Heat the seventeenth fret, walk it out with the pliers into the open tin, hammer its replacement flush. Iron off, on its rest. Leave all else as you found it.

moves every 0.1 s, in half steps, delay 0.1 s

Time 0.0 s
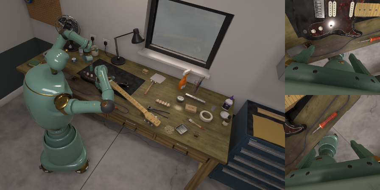C543 R450755515499600500553500415110e470717447 L410748586500600500554500416110e353700629

hold
R498494499 L498494499
R496480498e493476496 L496480498e489468490
R496462498501500498500e486456493 L496462498e484444483
R495448497e484444492 L495448496501500498500e483434480
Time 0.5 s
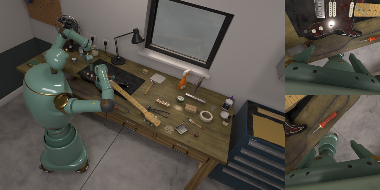C543 R450752515499600500553501415110e469715447 L410745586500600500554500416110e352697628

R497444496e483442494 L497442496e486436480
R500448500e485446495 L500448500e488444483
R502456501e488452497 L502456501e491452487
R500462500e490456497 L500462500e494456490
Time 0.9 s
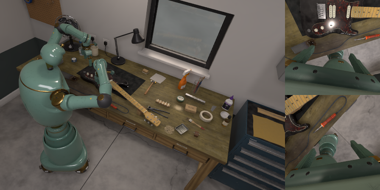C543 R449740515500600500553500415110e466702446 L410734585500600500554500416110e349684624

R500460500e488454497 L500460500e495452488
R500466500e490456497 L500466500e495456491
R502480501499500502500e495468497 L502480501e498466495
hold
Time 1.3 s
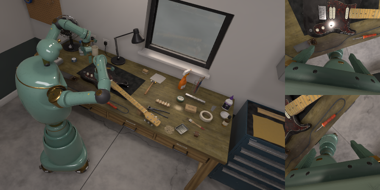C543 R449733515500600500553500415110e464693445 L410726585500600500554500416110e348674622

hold
L500500500499500502500
L498496499
hold
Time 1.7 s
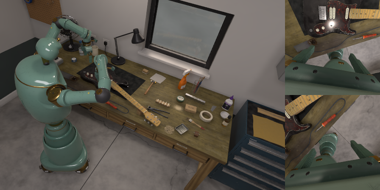C543 R450733515499600500553500415110e463691445 L411726586499600500554500416110e348672622

B501498503
B505489511
B512477524
B518467535
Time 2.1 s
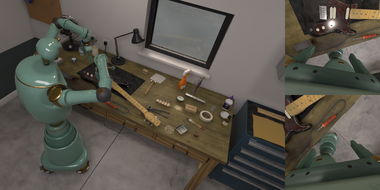C543 R451732516500600500555500416110e466691445 L410726586500600499556499417110e348672620

B521461543
B523457546
B523459545
B519466538
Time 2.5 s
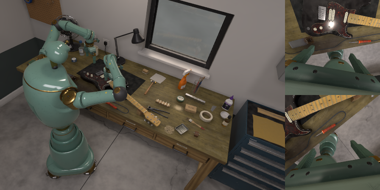C543 R467733520499600500565501424110e488691451 L418726583500600500566500425110e350672611

B513474528
B507486514
hold
hold
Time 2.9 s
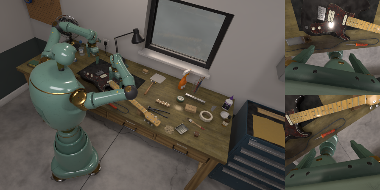C543 R475733523499600500570501428110e503691457 L421726583499600500571500429110e352672605

hold
hold
hold
hold
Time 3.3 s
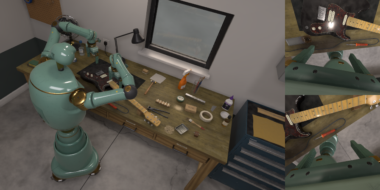C543 R474733523499600500570501428110e503691457 L421726583500600500571500429110e352672605

hold
hold
R497500501501500503500
R491502505503498508500e501502498
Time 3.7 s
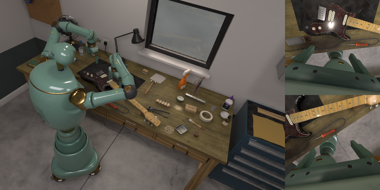C543 R474733523499600500570501428110e503691457 L421726583500600500571500429110e352672605

R484502510505498516500e501502494
R479502516508498524500e501504494
R472500522511498532500e503508490
R465496530515498538500e504510487
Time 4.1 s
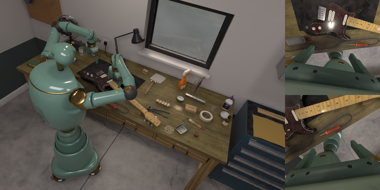C543 R470733526485599504570513430110e503692456 L421726583500600500571500429110e352672605

R461486539520502545500e503510488
R459474547525510553500e503512484
R466462557530518557500e504514478
R477446569534524561500e504516482
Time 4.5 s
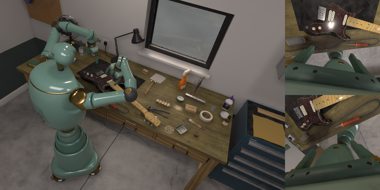C543 R462729535454586521557547432110e503693454 L421726583500600499571500429110e352672605

R495432578535532564500e504516478
R519422583535544564500e503516479
R550416585534552563500e504520478
R582416583533558561500e504522478
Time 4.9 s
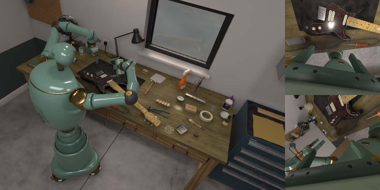C543 R464715551432550554511579440110e504696450 L421726583500600500571500429110e352672605

R611426574529564559500e503518477
R633440561524568556500e502518474
R646456543518568549500e501514476
R651474527514566545500e501514480
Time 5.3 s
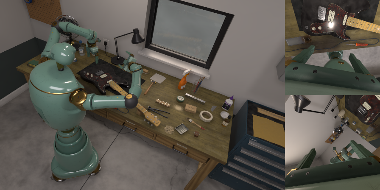C543 R488700566453511587454581465110e505700446 L421726583500600499571500429110e352672605

R648488512509562540500e500512482
R634504499503554535500e501514485
R615510492501546530500e500510487
R590514489500536522500e500508491
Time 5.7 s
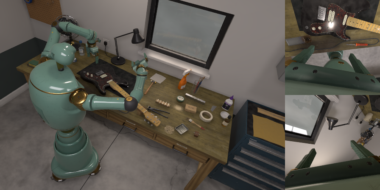C543 R518698568491498600424565494110e505702443 L421726583500600500571500429110e352672605

R566514488499528515500e500504496
R538508492500516509500e500504496
hold
R503500499499502502500
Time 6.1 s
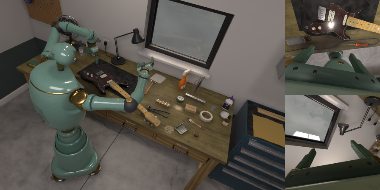C543 R530701566507498600418556507110e505703441 L421726583500600499571500429110e352672605

hold
hold
R498500499
hold
R498498499501500507500
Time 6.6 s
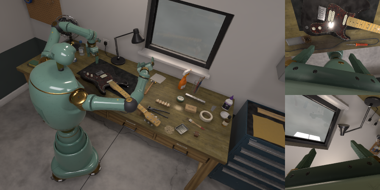C543 R530701566508498600418556507110e505703441 L421726583500600500571500429110e352672605

R496496500504500520500
R496496500505498531500
R496496500505498540500e502506501
R495492502507498550500
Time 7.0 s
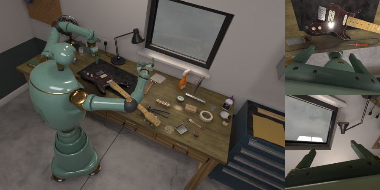C543 R530700566507497600409541508110e505703441 L421726583500600500571500429110e352672605

R495490502507496559500e504512502
R493490501508496566500
R494490499509496573500
R494492499509494578500e503510499
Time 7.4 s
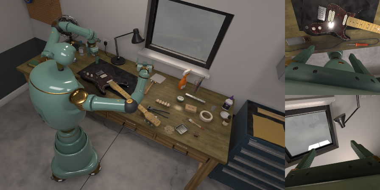C543 R529698566506495600400496506110e505705442 L421726583500600500571500429110e352672605

R494490499508494580500e504512502
R496488500509492582500e504512500
R496488500509492582500e502512501 Le499500502
R495488497507492581500e502512501 Le501500503
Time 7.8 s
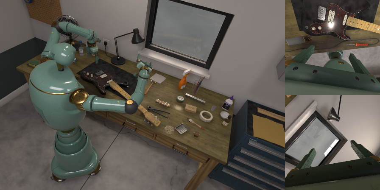C543 R528697566504491599420440498110e505707442 L421726583500600499571500429110e352672605

R495490497507492577500
R496492498507492572500
R499492497506492565500e500510500
R497492496505492558500e501512498
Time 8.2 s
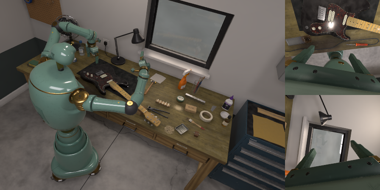C543 R527695566503488599464407490110e506709442 L421726583500600500571500429110e352672605

R499492497505492549500e501510503
R499492497505494540500e501506503
R497494496503496530500e501504503
R498500499502498519500
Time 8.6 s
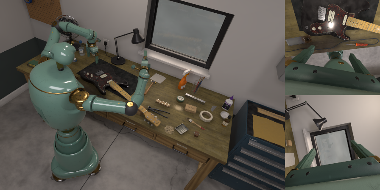C543 R527693565502485599498401485110e506711442 L421726583500600500571500429110e352672605

R500498500500500509500
hold
hold
hold
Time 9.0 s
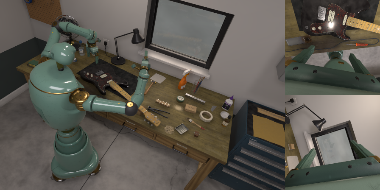C543 R527693565503485599505401485110e506711442 L421726583500600500571500429110e352672605

hold
R500500500501500503500
R503498499502500514500
R507498499503500535500
R514498498502500559500
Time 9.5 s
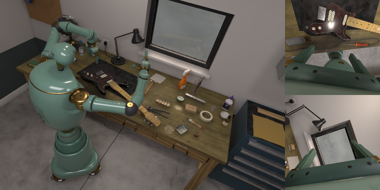C543 R528693565504485599509402485110e506712442 L421726583500600500571500429110e352672605

R521500497504500582500
R526502497505500598500
R528506498508500611500
R528512498509502618500
